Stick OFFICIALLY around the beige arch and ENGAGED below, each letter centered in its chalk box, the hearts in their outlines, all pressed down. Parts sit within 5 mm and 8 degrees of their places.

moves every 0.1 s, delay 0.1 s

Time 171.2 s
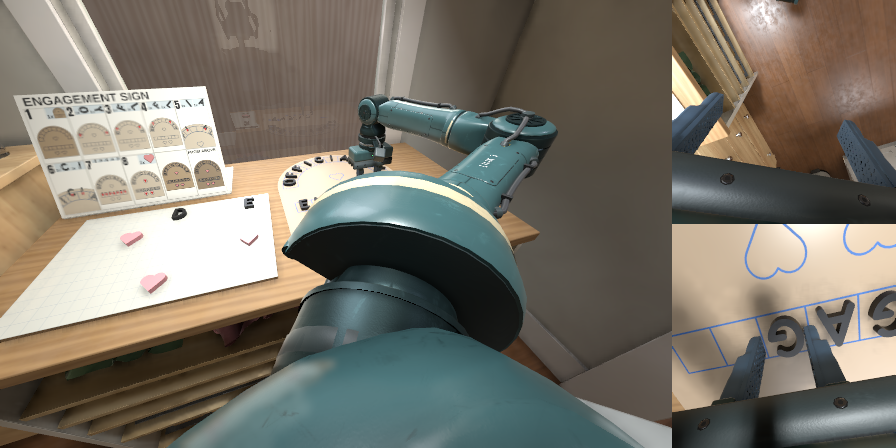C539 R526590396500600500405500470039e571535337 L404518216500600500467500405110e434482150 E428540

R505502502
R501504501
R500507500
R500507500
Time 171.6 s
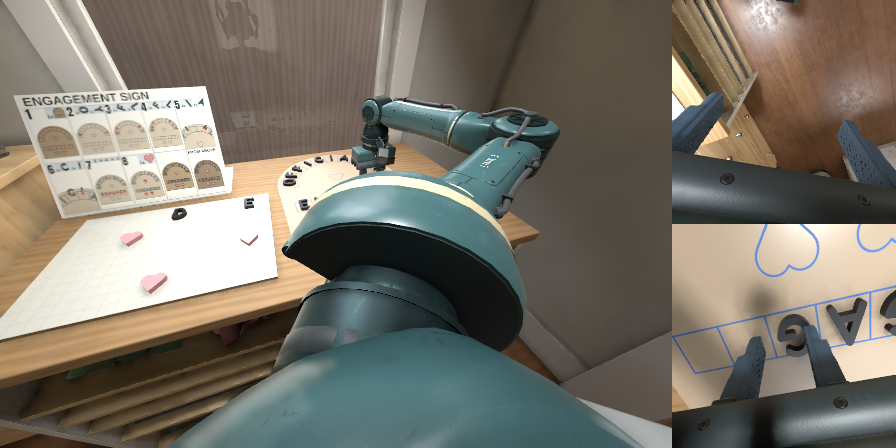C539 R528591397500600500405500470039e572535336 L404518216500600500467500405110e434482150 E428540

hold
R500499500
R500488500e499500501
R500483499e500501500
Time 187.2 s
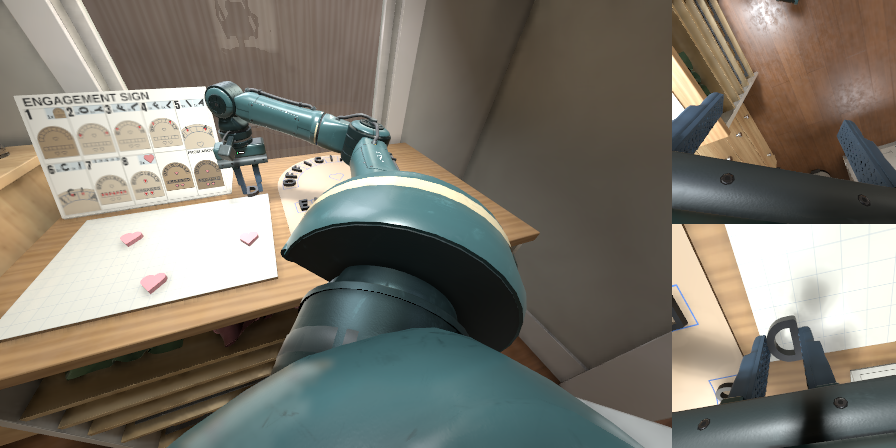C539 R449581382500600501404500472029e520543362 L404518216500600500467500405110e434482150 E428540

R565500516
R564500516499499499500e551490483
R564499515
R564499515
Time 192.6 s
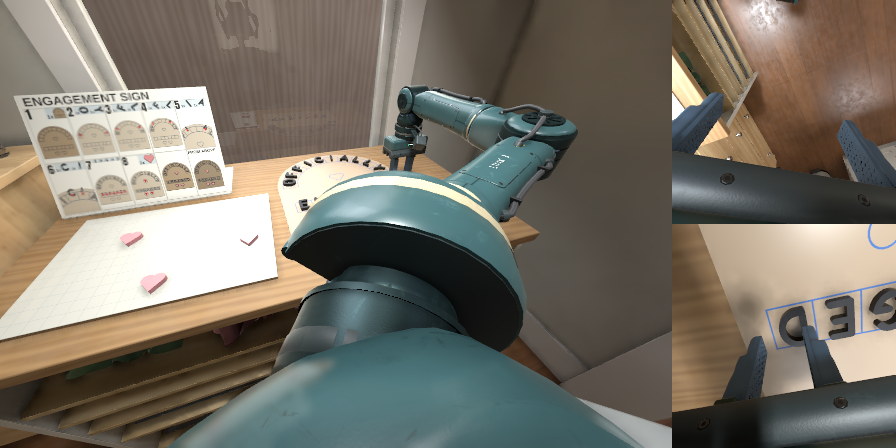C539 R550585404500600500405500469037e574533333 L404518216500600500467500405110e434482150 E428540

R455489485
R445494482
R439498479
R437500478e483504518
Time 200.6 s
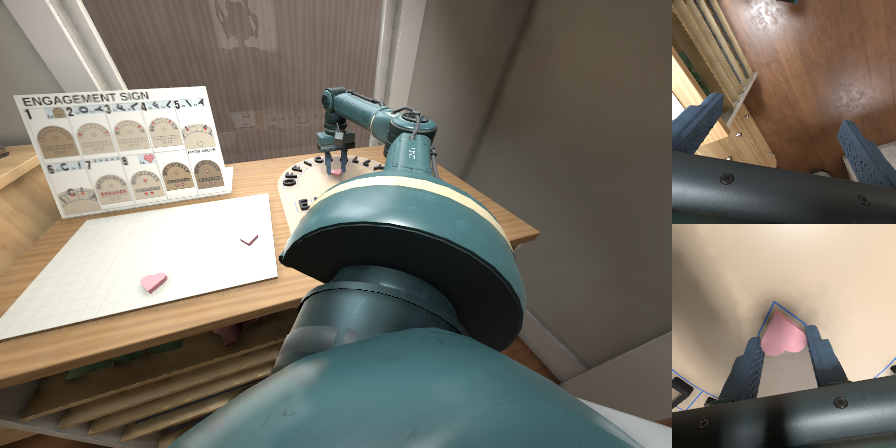C539 R503591426500600500405500469041e537540359 L404518216500600500467500405110e434482150 E428540

R500506500
hold
hold
R500501500
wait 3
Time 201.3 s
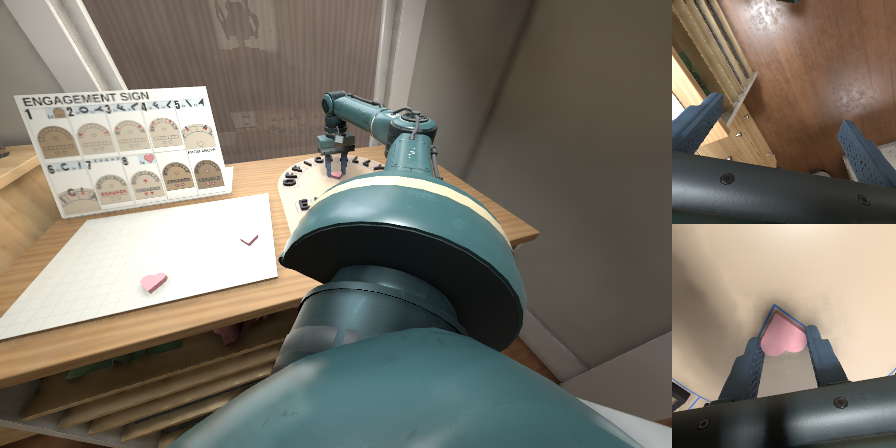C539 R503592426500600500405500469041e537540359 L404518216500600500467500405110e434482150 E428540

R500501500500500500510
R500501500500500500507
hold
hold
R500497500
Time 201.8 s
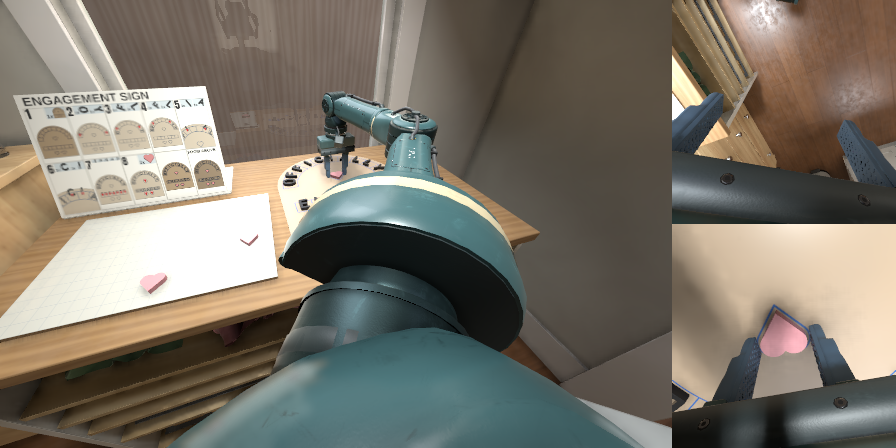C539 R503593426500600500405500469048e537540359 L404518216500600500467500405110e434482150 E428540

R500492500
R503490500
R510494501
R514499501
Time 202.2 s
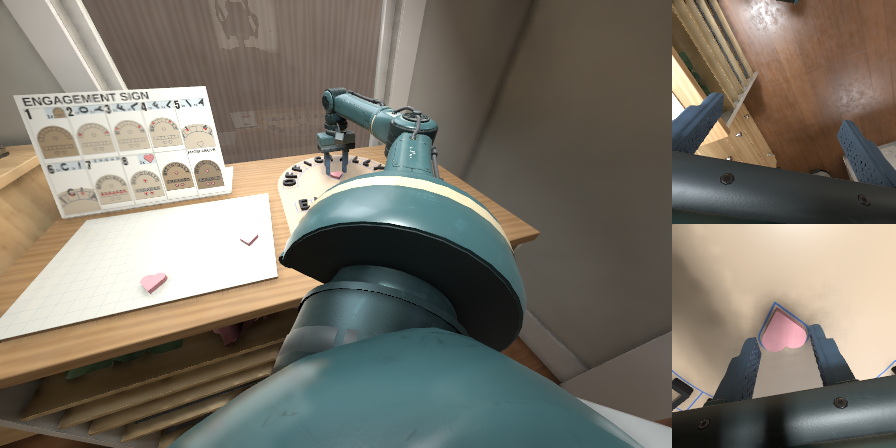C539 R504590426500600500405500469048e538540359 L404518216500600500467500405110e434482150 E428540

R509502500
R502504500
R500506500
R500507500
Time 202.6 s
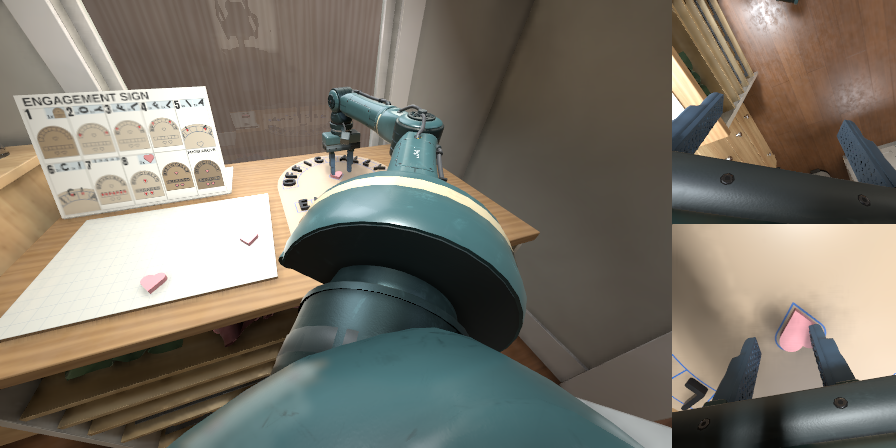C539 R507590426500600500405500469048e540539358 L404518216500600500467500405110e434482150 E428540

hold
R500502500499499499500
R500491500
R500483500
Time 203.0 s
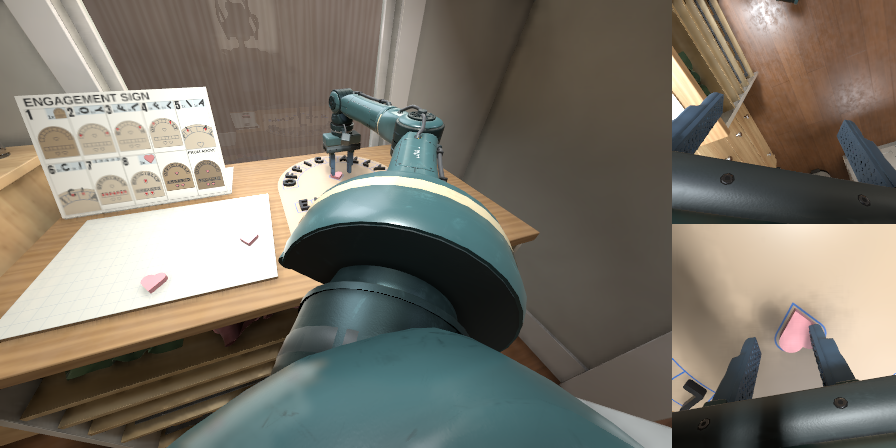C539 R507591426499600500405499469048e540539358 L404518216500600500467500405110e434482150 E428540

R501487500
R500496500
hold
hold
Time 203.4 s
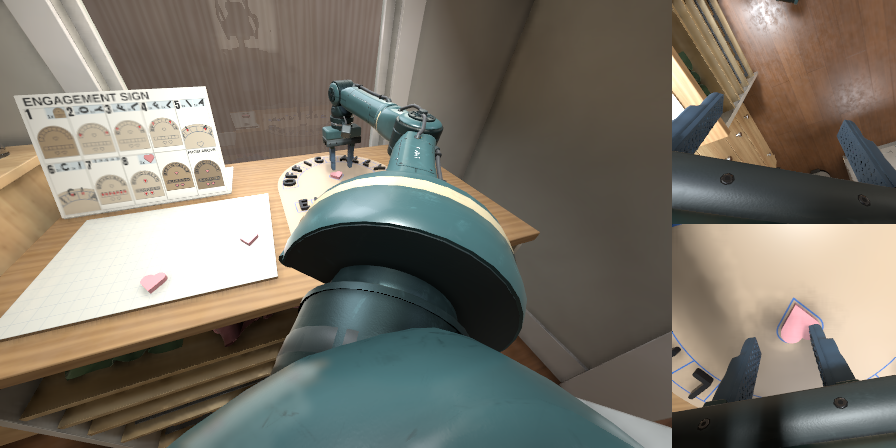C539 R508586426500600500405499469048e539539358 L404518216500600500467500405110e434482150 E428540

hold
R494496493500500500509
R487491484
R478489474500501499500
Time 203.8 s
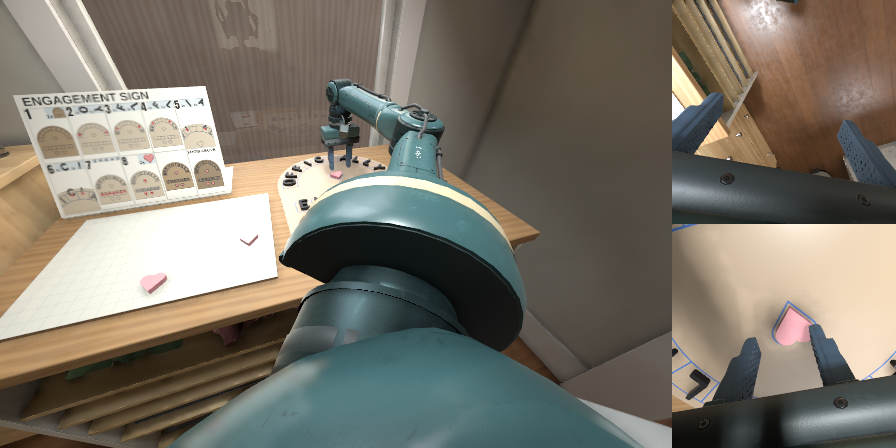C539 R505585424500600500405499468048e539539358 L404518216500600500467500405110e434482150 E428540

R470490465
R464494457
R461498453500501500500
R459500451
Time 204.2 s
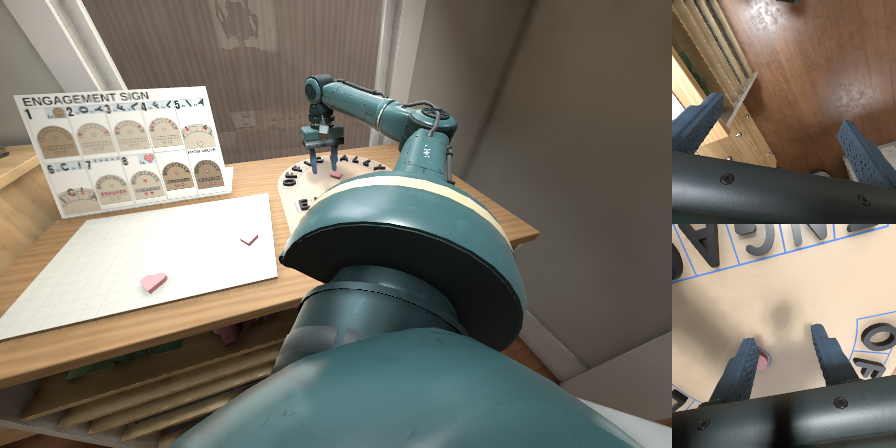C539 R491581408500600500405500469056e544537356 L404518216500600500467500405110e434482150 E428540

R458500451
R457500450500501501500
R458501451
R458501451
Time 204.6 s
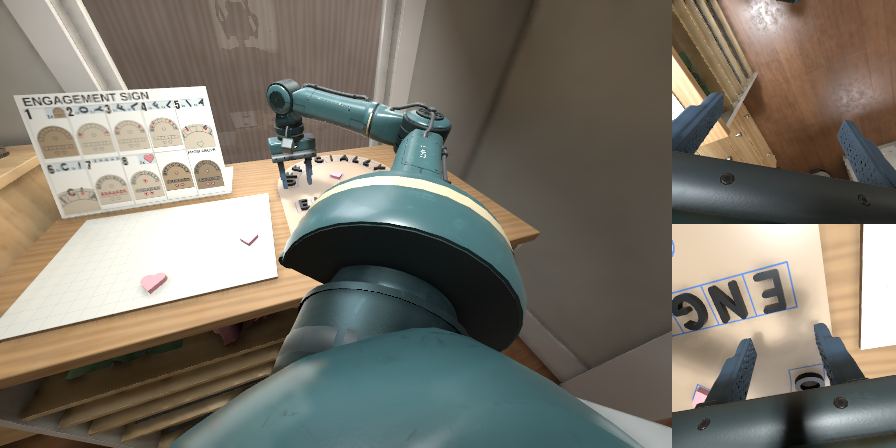C539 R473581387500600501404500471057e542538357 L404518216500600500467500405110e434482150 E428540

R457500451
R458500451500501500500
R458500452e460510508
R458500452500501500500e456507506
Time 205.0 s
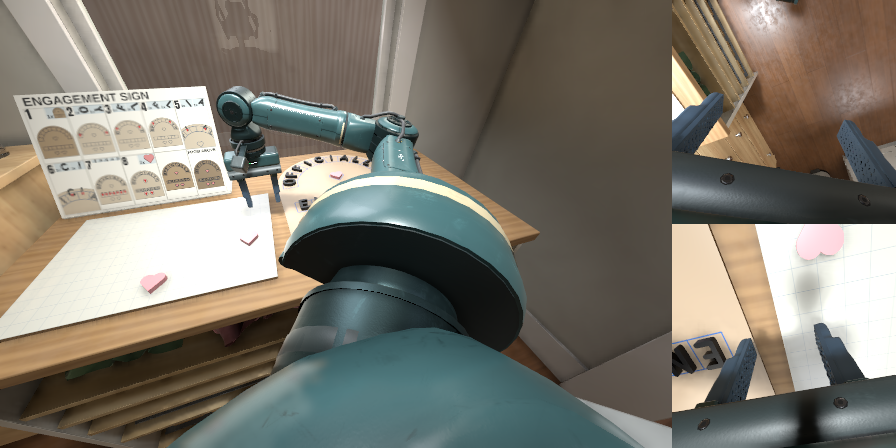C539 R456581368500600500404500471057e529542361 L404518216500600500467500405110e434482150 E428540

R458500452e452508502
R458500451e450508499
R458501451499501501500
R458501451
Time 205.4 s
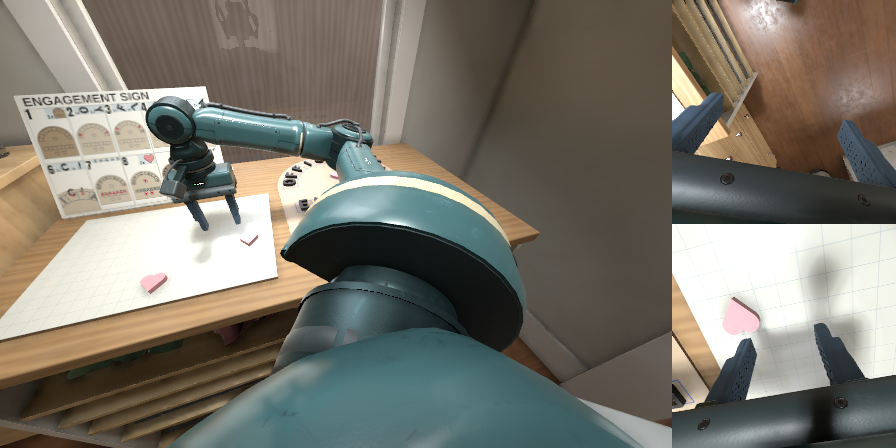C539 R435581344501600500404501473057e508545362 L404518216500600500467500405110e434482150 E428540

R459503452
R463507457e454497485
R468510463e462495485
R477509473500501501500
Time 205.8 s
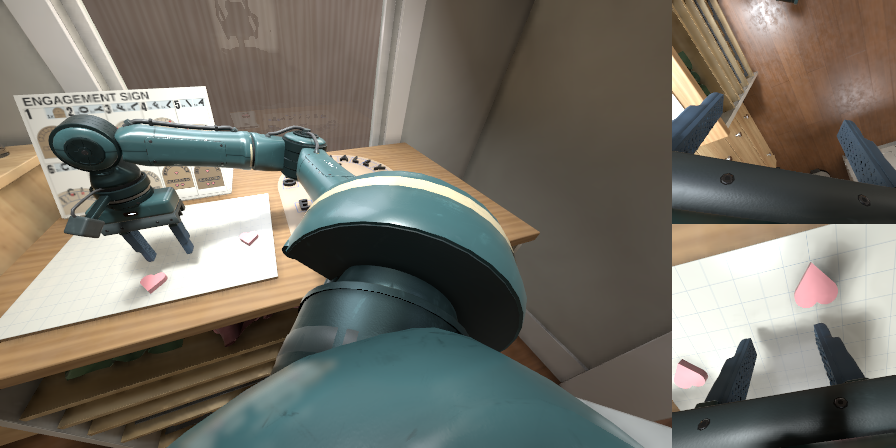C539 R418583325501600500404501473057e485547357 L404518216500600500467500405110e434482150 E428540

R485508482
R492504491
hold
hold
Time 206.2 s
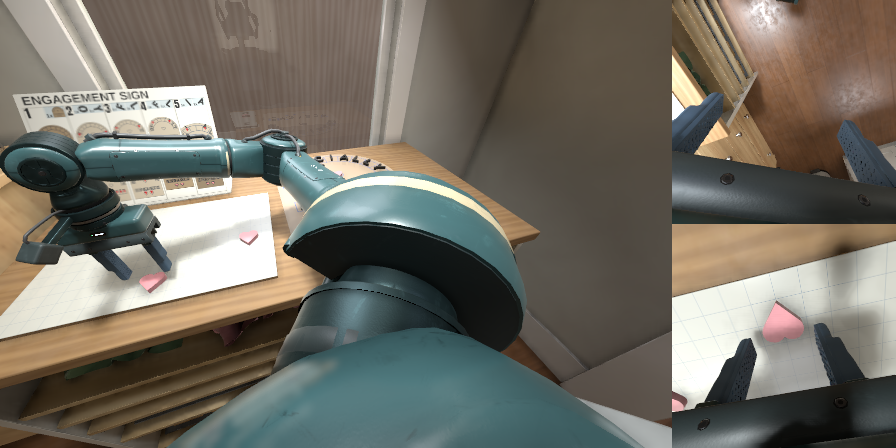C539 R412585318500600500403500474057e476547353 L404517216500600500467500405110e434482150 E428540

hold
R501505499500499500500
R502510498
R501512499
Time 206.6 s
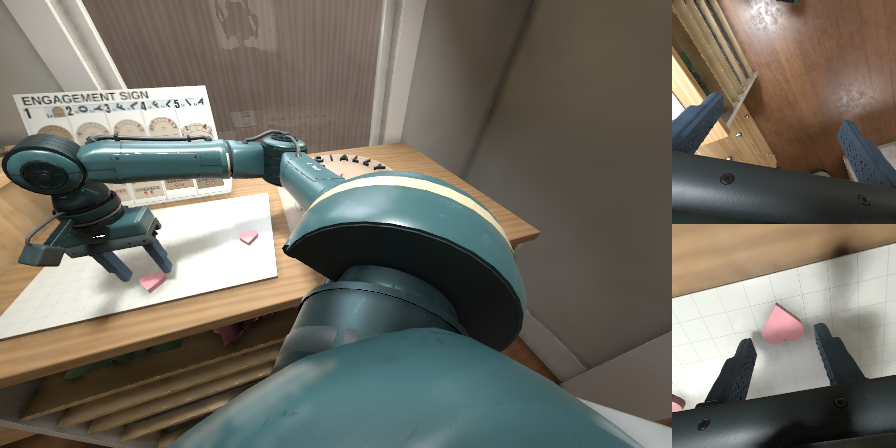C539 R412587317500600500404500473057e477547353 L404517216500600500467500405110e434482150 E428540

R501511500
R500508500
R500503500
hold
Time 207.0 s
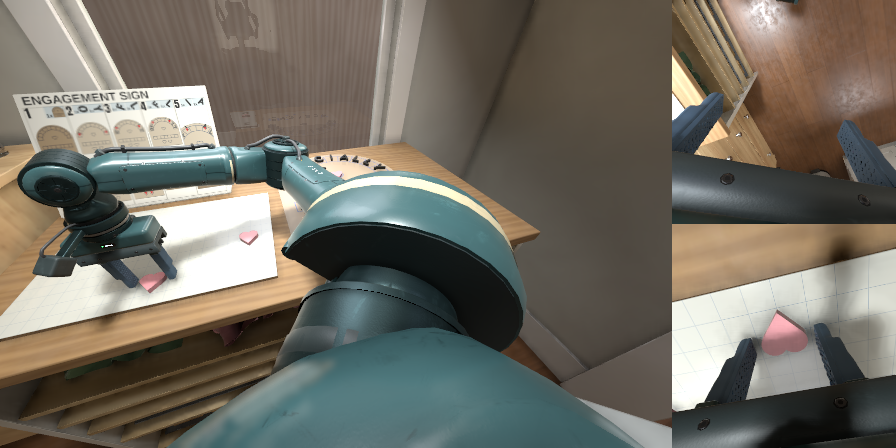C539 R412591317500600500404500473057e477549353 L404517216500600500467500405110e434482150 E428540

hold
R500500500500500500460
R500500500500500500460
R500500500500500500460
R500500500500500500460
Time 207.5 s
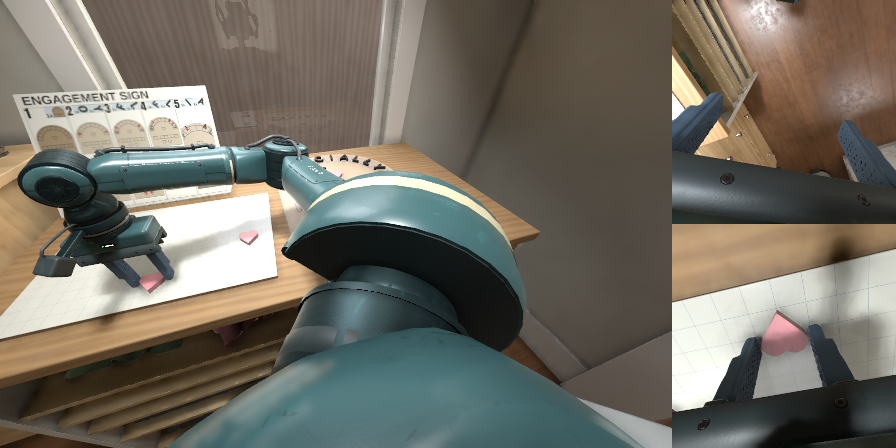C539 R413591317500600500404500473043e477549353 L404517216500600500467500405110e434482150 E428540

R500500500500500500490
R500500500500500500490
R501496500500500500490
R502490501
R509482506
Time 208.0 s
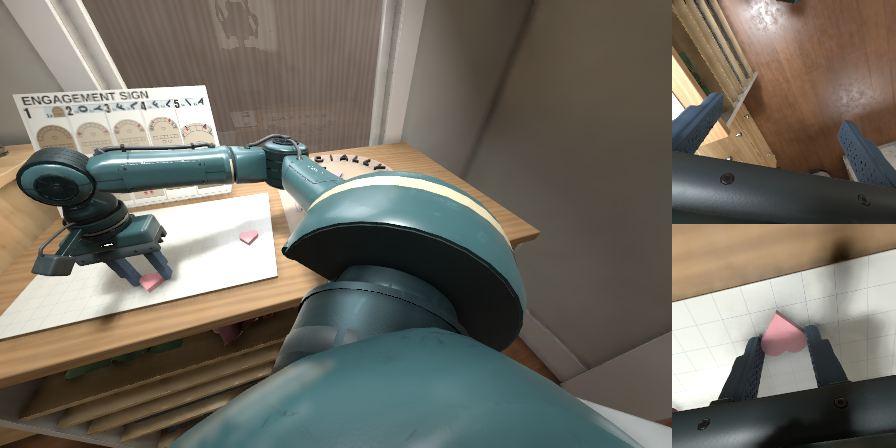C539 R413590317500600500404500473041e477549353 L404517216500600500467500405110e434482150 E428540

R521477513
R535479521
R548487528
R556495532500499499500
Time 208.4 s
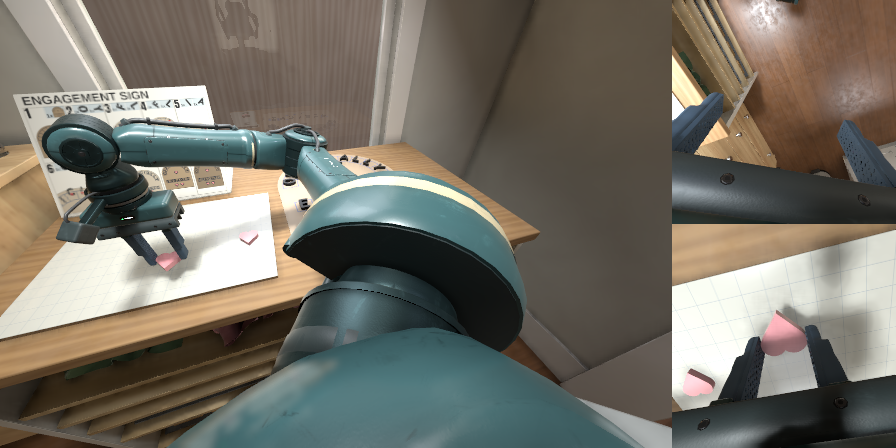C539 R424581324499600500404499473041e486546357 L404517216500600500467500405110e434482150 E428540

R558499534
R559500534500499499500
R559500534500499499500
R559500534500498499500
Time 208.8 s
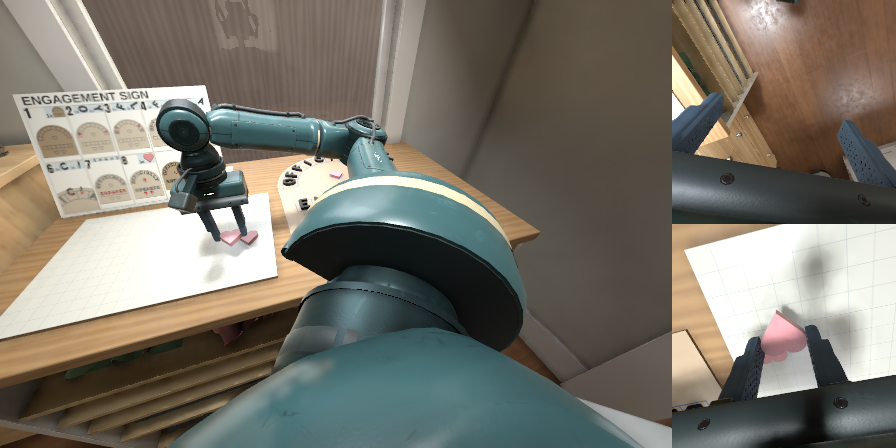C539 R450580338499600500404499472041e515543362 L404517216500600500467500405110e434482150 E428540

R558500534
R558500534500499499500
R558500533e563487471
R558501533500499499500e557491467
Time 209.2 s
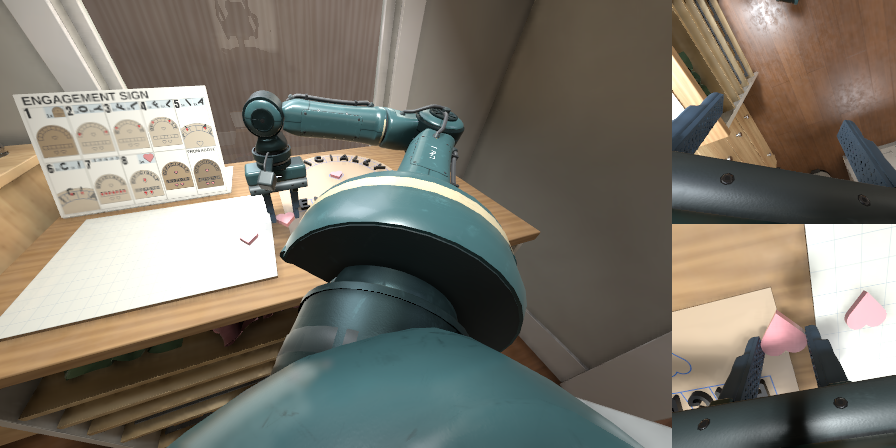C539 R475580353500600500405500470041e546537355 L404517216500600500467500405110e434482150 E428540

R558502534e549493465
R554506532e539494467
R547511528e530498472
R537513522500499500500
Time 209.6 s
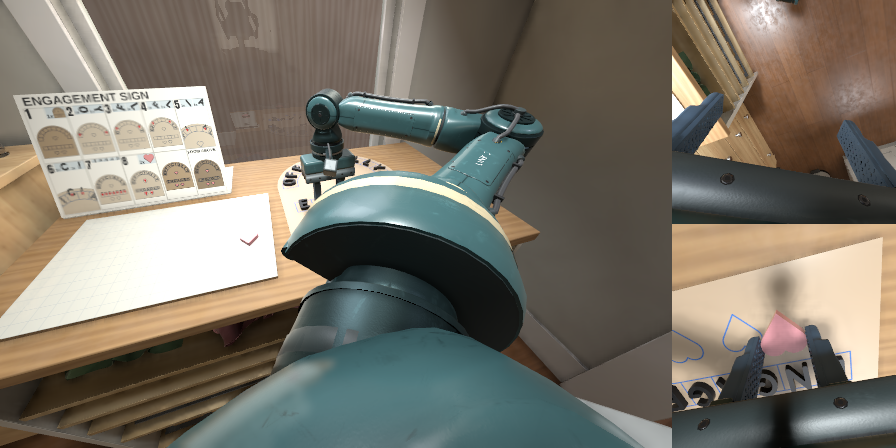C539 R500583367500600500405500470041e568534340 L404518216500600500467500405110e434482150 E428540

R526511515
R516507509
hold
hold
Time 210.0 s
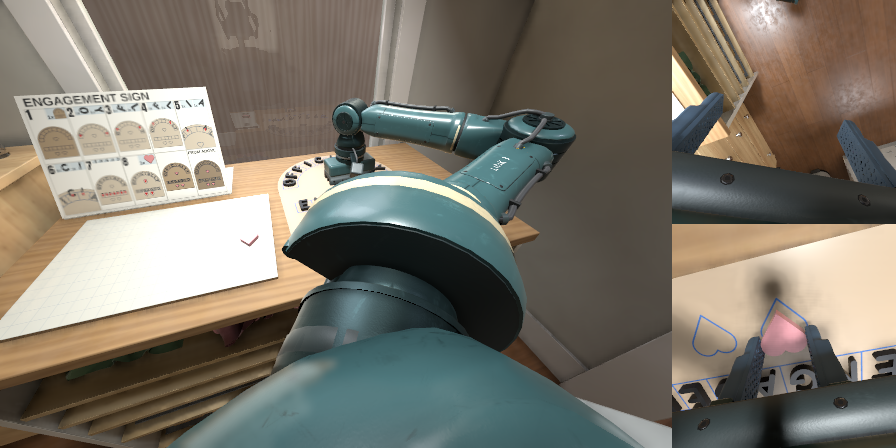C539 R510587372499600500405499469041e574534333 L404518216500600500467500405110e434482150 E428540

R500500500
R500500500
R499504500
R499510500499500499500
R499513500
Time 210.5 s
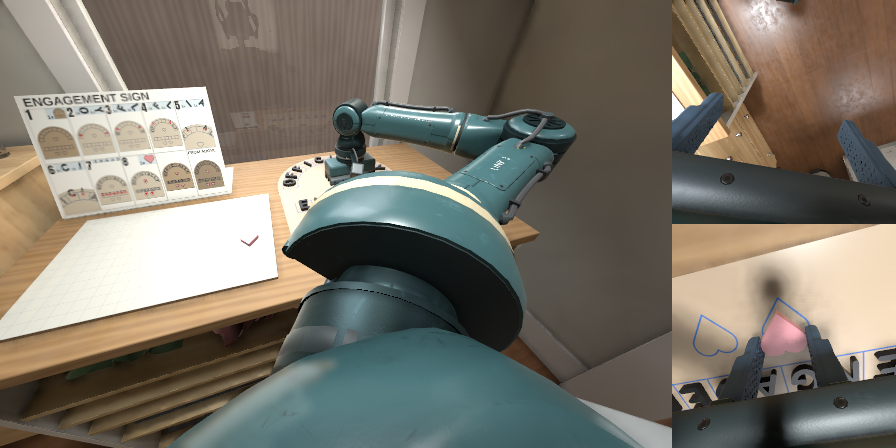C539 R510588372500600500405500469041e574534333 L404518216500600500467500405110e434482150 E428540

R499512500
R499508499
hold
R500502500
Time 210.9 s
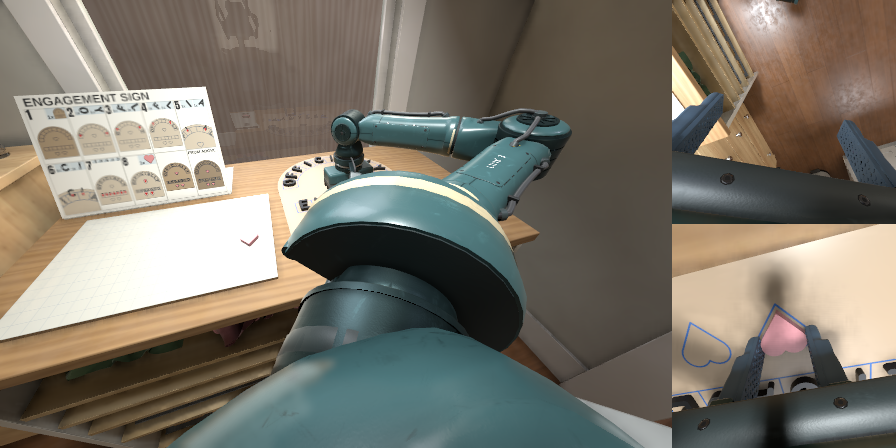C539 R510593372500600500405500469041e573534334 L404518216500600500467500405110e434482150 E428540

hold
hold
R500500500
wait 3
R500500500500500500510
R500500500500500500507
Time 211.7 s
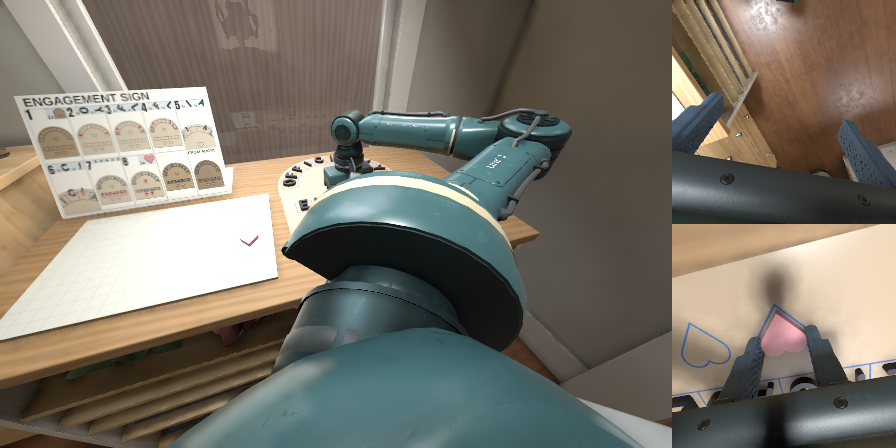C539 R510593372500600500405500469041e573534334 L404518216500600500467500405110e434482150 E428540

hold
hold
R500498500
R500493500
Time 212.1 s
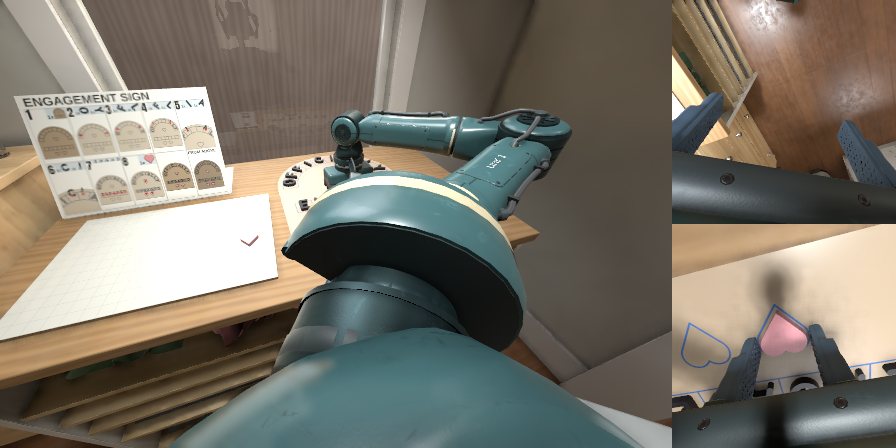C539 R510593372500600500405500469048e573534334 L404518216500600500467500405110e434482150 E428540

R503491500
R511494501
R514499501
R509502501
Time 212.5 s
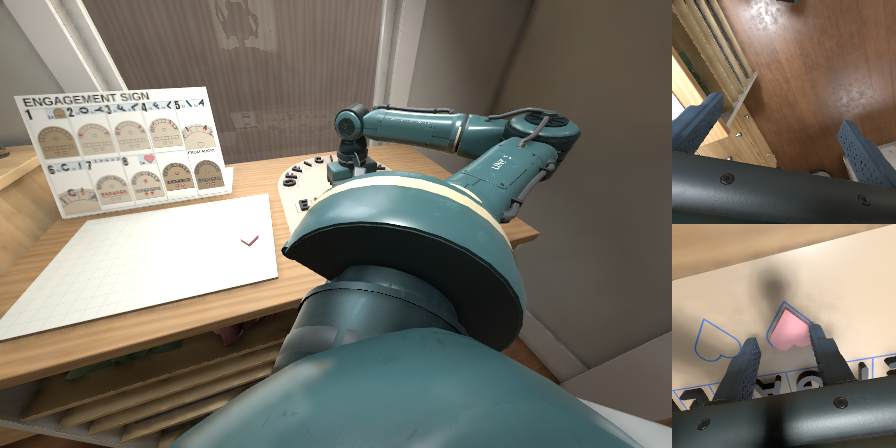C539 R513590372500600500405500469048e575533332 L404518216500600500467500405110e434482150 E428540

R502504500
R500506500
R500506500
R500506500
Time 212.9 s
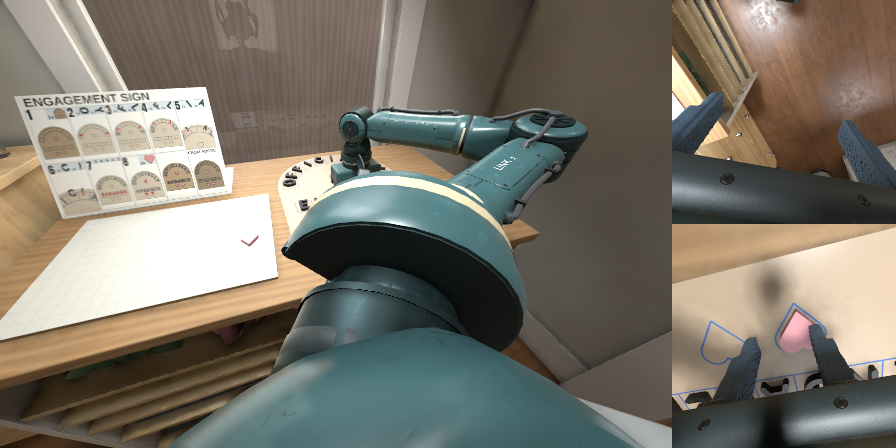C539 R514591373500600500405500469048e576533331 L404518216500600500467500405110e434482150 E428540

R500502500
R500491500
R500483500
R500487500
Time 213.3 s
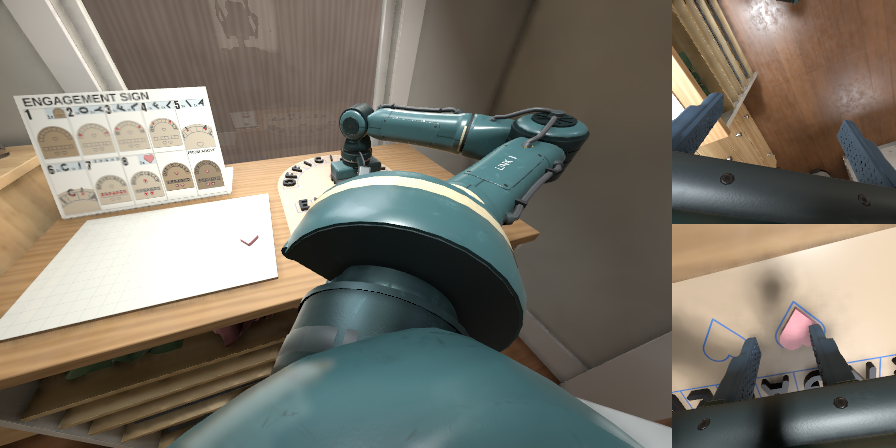C539 R514588372500600500405500469048e576533331 L404518216500600500467500405110e434482149 E428540

hold
R500500500
hold
R497498499500500500509
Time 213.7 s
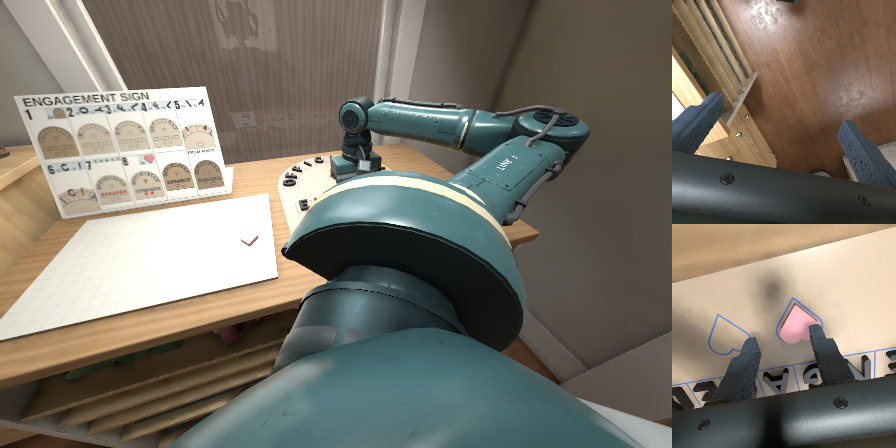C539 R514586372500600500405500469048e576532331 L404518216500600500467500405110e434482150 E428540

R490494496
R480491491500501500500e492504511
R467489486
R457490483
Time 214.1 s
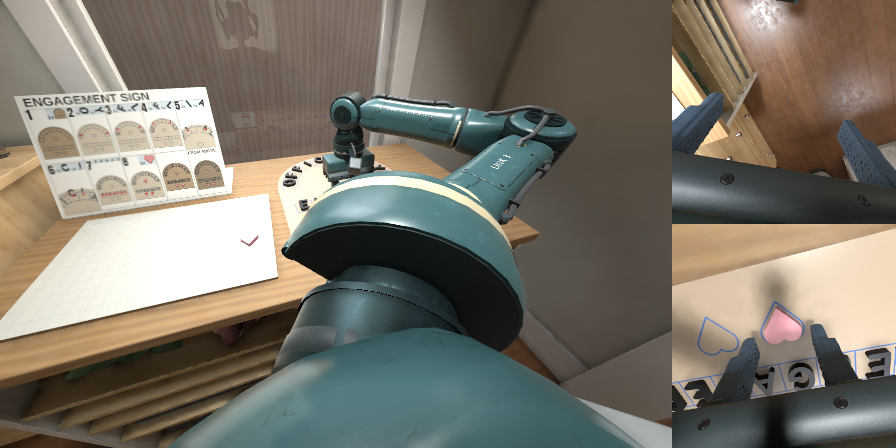C539 R507584370500600500405500470055e574533333 L404518216500600500467500405110e434482150 E428540

R450495480500501500500
R445499478501502500500
R444500477
R444501477500502501500
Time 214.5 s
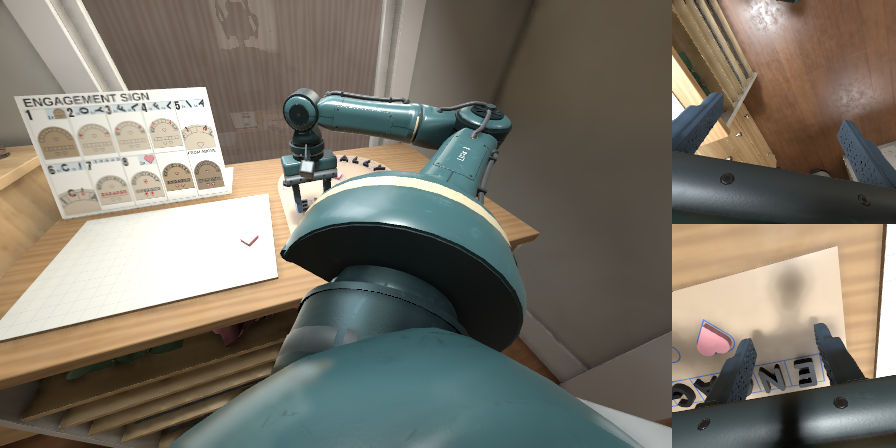C539 R485581361501600500404501471057e560534347 L404518216500600500467500405110e434482150 E428540

R444503477
R447505478500501501500
R452509480
R460511484500501501500
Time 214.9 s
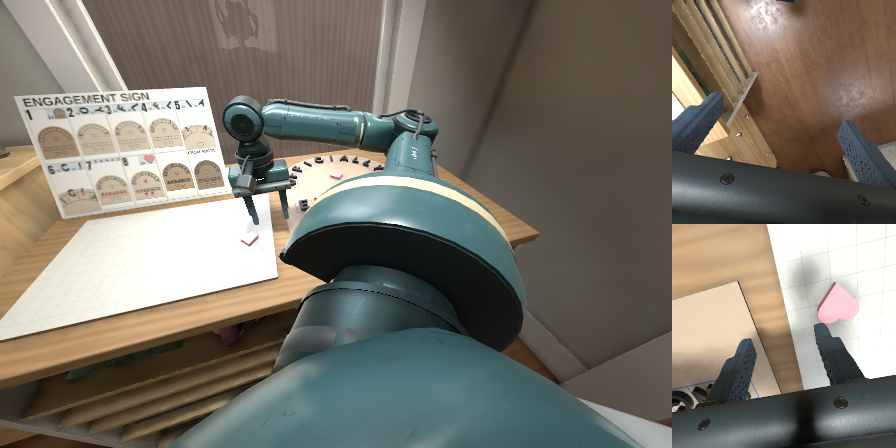C539 R461583351500600500404500473057e537539359 L404518216500600500467500405110e434482150 E428540

R472509488
R483506493
R492503497
hold
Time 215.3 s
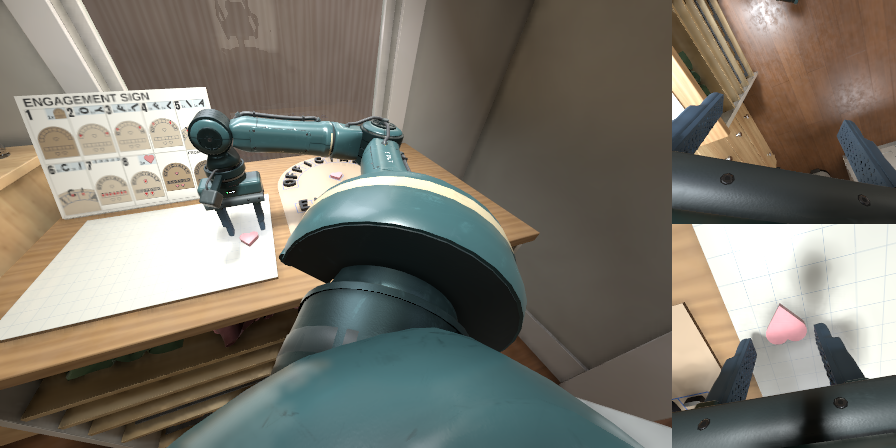C539 R450586347500600500403500474057e523544362 L404518216500600500467500405110e434482150 E428540

hold
R501505500
R501509500
R501512501
